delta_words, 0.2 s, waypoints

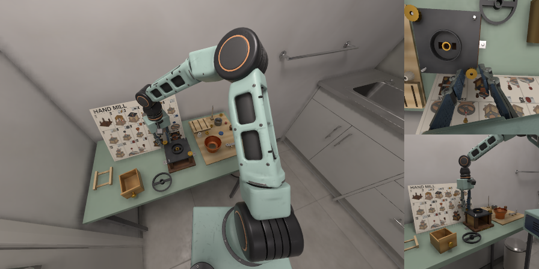R -198 571 426, 0 100 0, -80 0 -60, 36. Base. Camera 690, 0 77 64, 100 0 0

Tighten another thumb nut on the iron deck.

R ccw 16 B500500500
